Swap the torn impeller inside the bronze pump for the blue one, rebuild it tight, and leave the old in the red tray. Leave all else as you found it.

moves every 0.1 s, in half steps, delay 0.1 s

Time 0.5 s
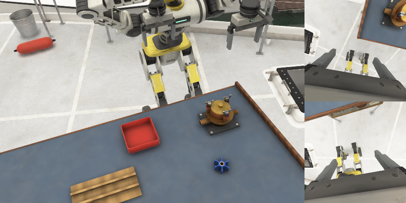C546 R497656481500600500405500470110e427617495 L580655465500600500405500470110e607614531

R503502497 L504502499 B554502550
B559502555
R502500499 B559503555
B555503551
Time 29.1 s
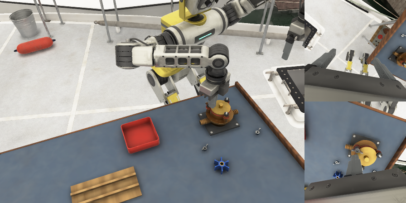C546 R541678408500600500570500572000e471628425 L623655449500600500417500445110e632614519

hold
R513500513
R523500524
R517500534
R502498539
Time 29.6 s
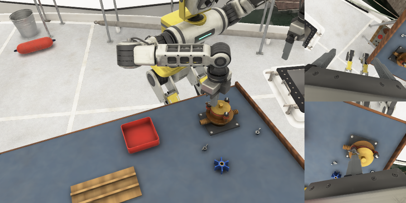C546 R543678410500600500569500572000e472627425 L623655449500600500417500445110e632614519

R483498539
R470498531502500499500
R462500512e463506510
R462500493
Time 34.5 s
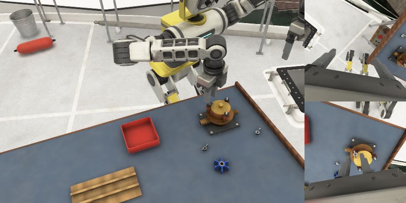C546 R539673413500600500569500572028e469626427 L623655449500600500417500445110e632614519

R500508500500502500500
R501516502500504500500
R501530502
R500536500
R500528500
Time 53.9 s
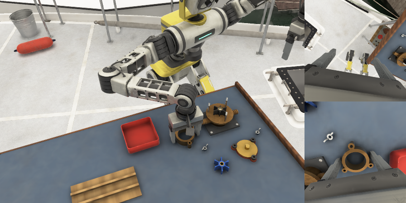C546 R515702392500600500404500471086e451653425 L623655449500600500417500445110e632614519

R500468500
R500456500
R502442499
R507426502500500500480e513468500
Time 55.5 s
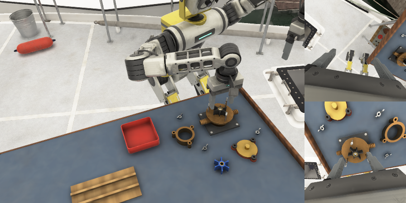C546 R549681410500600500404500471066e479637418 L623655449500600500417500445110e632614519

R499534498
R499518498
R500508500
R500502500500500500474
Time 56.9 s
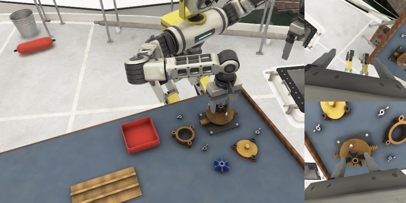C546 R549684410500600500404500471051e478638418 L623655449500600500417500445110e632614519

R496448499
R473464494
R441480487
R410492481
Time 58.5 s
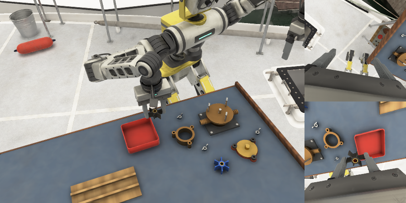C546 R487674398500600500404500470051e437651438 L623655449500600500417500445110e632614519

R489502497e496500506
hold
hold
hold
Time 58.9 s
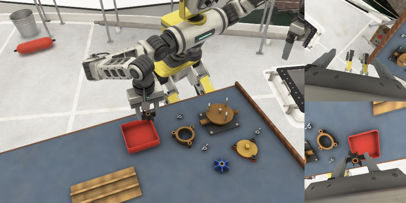C546 R483675397500600500404500471051e435651440 L623655449500600500417500445110e632614519

hold
R494512496
R489526491
R481542485
R475552481
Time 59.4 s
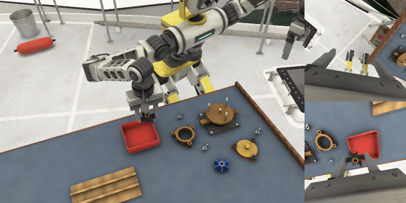C546 R482677396500600500404500471051e435654440 L623655449500600500417500445110e632614519

R472554478
R472552480
R484548488
R494546496e494524508 Le501500502
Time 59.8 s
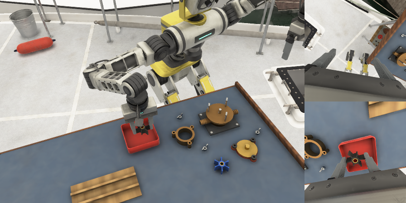C546 R476688391500600500404500471051e433663441 L623655449500600500417500445110e632614519

R500544500e492518509
R500542500e492516509
R500530500e494510506
R500516500e495502504
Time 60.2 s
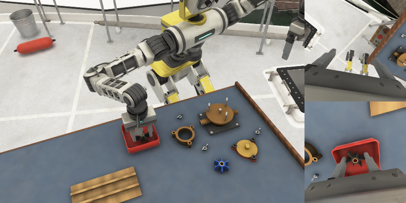C546 R475698391500600500404500471051e432667443 L623655449500600500417500445110e632614519

R500506500
R500502500500500500510
R500502500500500500509
hold
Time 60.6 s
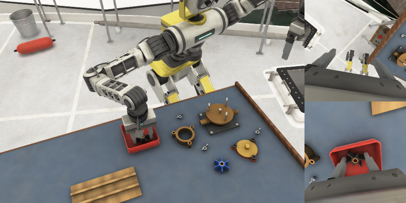C546 R475700391500600500404500471061e431668443 L623655449500600500417500445110e632614519

hold
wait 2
R500492500
R500482500
R500468500
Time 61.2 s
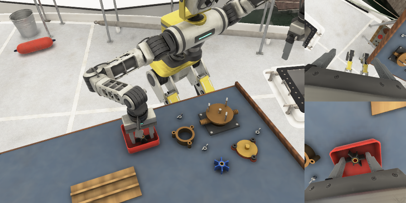C546 R475699391500600500404500471060e431668443 L623655449500600500417500445110e632614519

R504458499500502500500
R524454490500514500500
R550456478500526500500
R584472462500536500500
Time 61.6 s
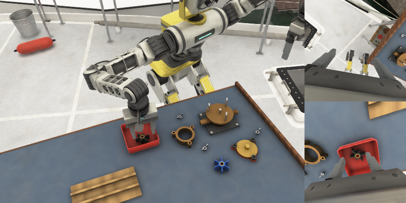C546 R479690389500600500403500477060e433663441 L623655449500600500417500445110e632614519

R612490451500544500500
R626500447500548500500
R627502444500550500500
R628502442499550498500
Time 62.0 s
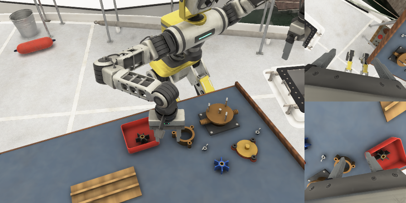C546 R502688379499600500400499509060e448646429 L623655449500600500417500445110e632614519

R629502444499550498500
R629500444497548499500
R623502445497546499500
R601512455497540499500
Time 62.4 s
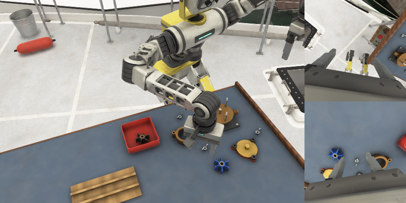C546 R529688367500600500410500544060e475639418 L623655449500600500417500445110e632614519

R571524466500534500500
R536530482500520500500
R511528494
R499516498497502499500
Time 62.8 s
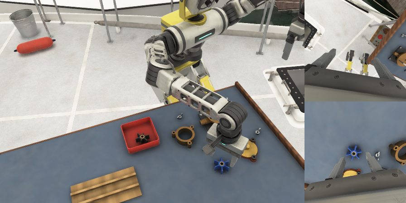C546 R543693361499600501421499561060e495642415 L623655449500600500417500445110e632614519

hold
hold
hold
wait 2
R501506496500498500500
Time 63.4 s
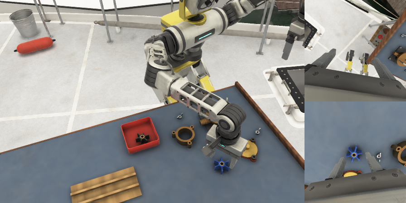C546 R542694361500600500421500562060e494642415 L623655449500600500417500445110e632614519

R502514493
R502522493
R499528498
R500524500
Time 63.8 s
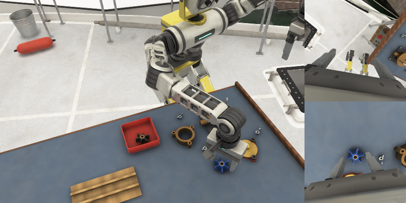C546 R543697360500600500421500561060e495644414 L623655449500600500417500445110e632614519

R500516500
hold
hold
R500500500500500500494
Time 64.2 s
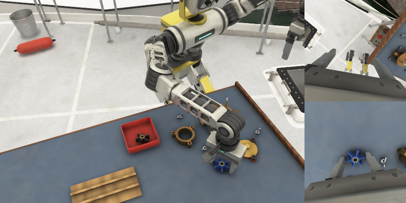C546 R543700360500600500421500561060e495645414 L623655449500600500417500445110e632614519

hold
R500500500500500500495
hold
hold
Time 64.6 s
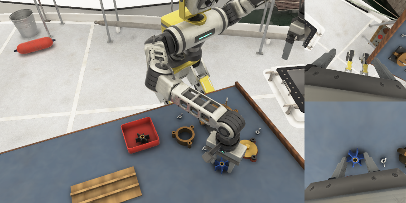C546 R543700360500600500421500561050e495645414 L623655449500600500417500445110e632614519

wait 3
R500492500
R500484500
R500470500
R500460500
R501444502
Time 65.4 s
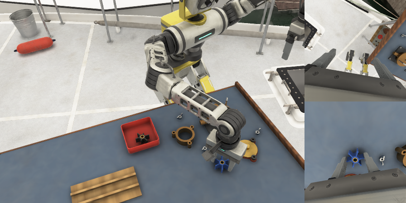C546 R543698360500600500421500561050e495644414 L623655449500600500417500445110e632614519

R501430508500502500500e512466511
R503416528500504500500e499452517
R507412553500504500500
R509434581500504500500
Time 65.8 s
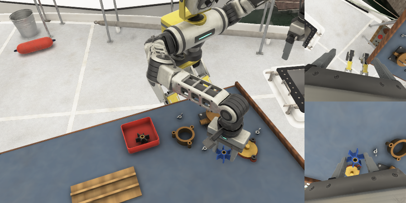C546 R543683362500600500422500562050e496637417 L623655449500600500417500445110e632614519

R513464605500504500500
R514486615500506500500
R515496619502506499500
R515500619502504499500
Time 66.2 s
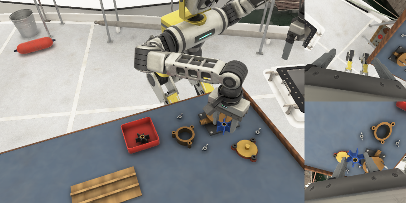C546 R546673383500600499424501565050e485629421 L623655449500600500417500445110e632614519

R514504615502504499500e476480516
R511510593503504501500
R509520566503504501500
R507540535502502499500
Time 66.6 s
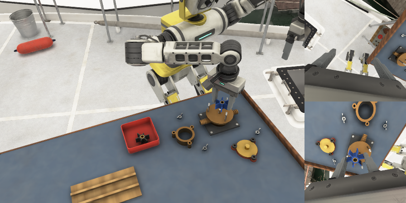C546 R548674406500600499426500567050e479625424 L623655449500600500417500445110e632614519

R504550511
R500538500
hold
hold
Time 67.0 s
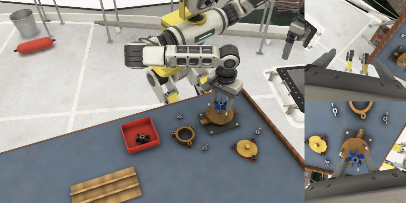C546 R549682411500600500426500568050e478628423 L623655449500600500417500445110e632614519

hold
hold
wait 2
R500504500
R501508502
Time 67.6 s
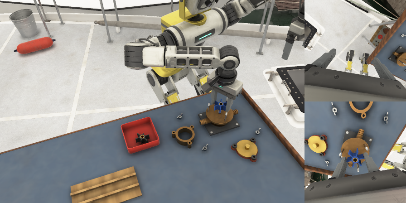C546 R549682411500600500426500568050e478628423 L623655449500600500417500445110e632614519

R500508500
R500504500
R500504500
R500506500
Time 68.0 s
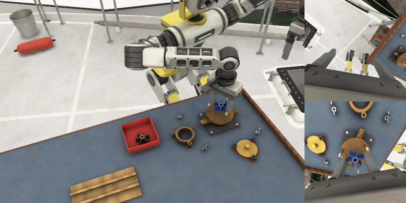C546 R549683411500600500426500568050e478628423 L623655449500600500417500445110e632614519

R500510500
R500514500
R500516500
R500516500
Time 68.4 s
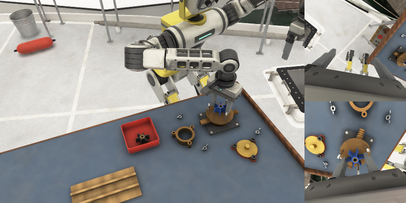C546 R549686411500600500426500568050e478629422 L623655449500600500417500445110e632614519

R500514500
R500514500
hold
hold
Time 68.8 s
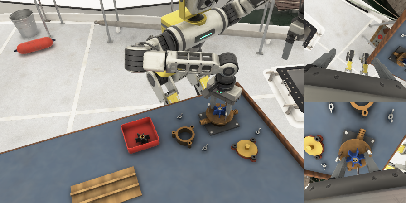C546 R549689411500600500426500568051e478630422 L623655449500600500417500445110e632614519

hold
R500502500500500500510
hold
hold
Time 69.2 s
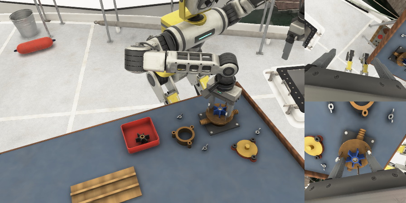C546 R549689411500600500426500568061e478630422 L623655449500600500417500445110e632614519

hold
R500492500e501490504
R500478500
R500462500
R500450500
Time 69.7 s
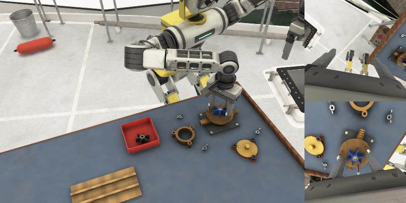C546 R549686411500600500426500568061e478629422 L623655449500600500417500445110e632614519

R492444496500490500500
R477444488500472500500
R452458474500456500525
R423480456500446500500e441522506
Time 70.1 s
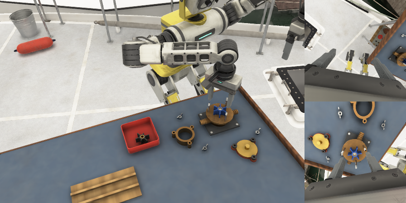C546 R546674409500600500418500557061e477627424 L623655449500600500417500445110e632614519

R402498444500438500500e427536507
R395506442500434500500e427544507
R403528447501434502500e435550506
R420558454499436503500e445554505
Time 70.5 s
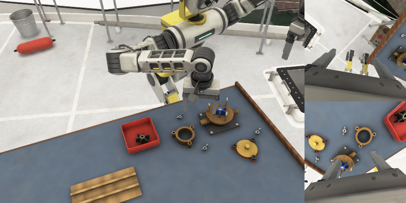C546 R525674398501600500401501515086e462634425 L623655449500600500417500445110e632614519

R443578468498440501500e459552503
R472576484500448500500e473538502
R490562495500462500500
R497544499
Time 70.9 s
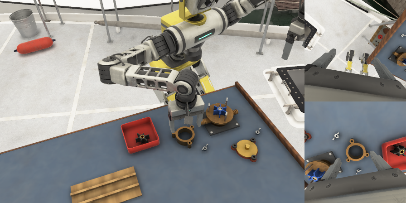C546 R515688392501600500402501478086e453644426 L623655449500600500417500445110e632614519

R500526500
R503510501500500500500
hold
R500498500
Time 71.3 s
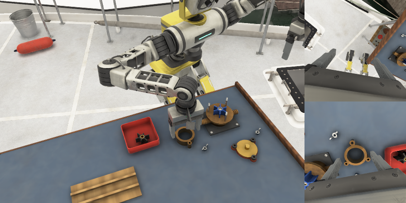C546 R515694392500600500405500470086e452647426 L623655449500600500417500445110e632614519

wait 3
R499506498
R499516498
R499528498
R499534498
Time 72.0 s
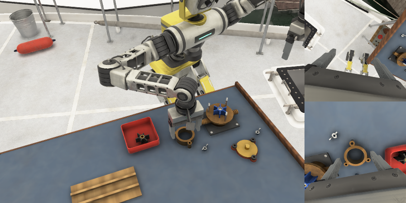C546 R515695392500600500405500470086e452647426 L623655449500600500417500445110e632614519

R500528500
R500518500
R500508500
hold
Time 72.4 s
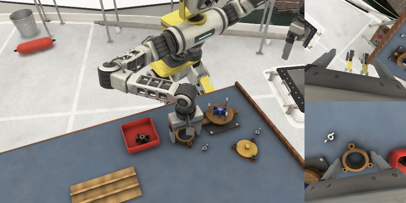C546 R515701392500600500405500470086e451649426 L623655449500600500417500445110e632614519

hold
R500500500500500500460
R500500500500500500460
R500500500500500500460
hold
R500500500500500500460
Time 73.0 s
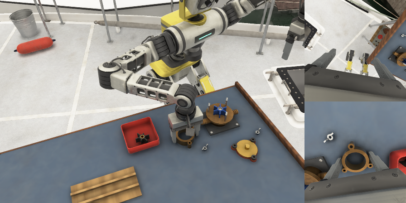C546 R515701392500600500405500470078e451649426 L623655449500600500417500445110e632614519

R500500500500500500490
R500500500500500500490
R500500500500500500490
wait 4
R500492500
R500482500
R500468500
R500456500
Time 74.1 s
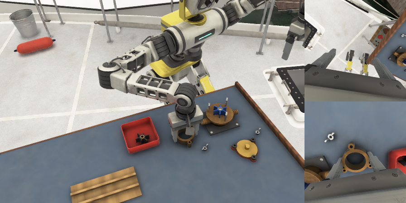C546 R515700391500600500405500470070e451649426 L623655449500600500417500445110e632614519

R503438501
R505424503e513468502
R523408512e525454500
R543406524
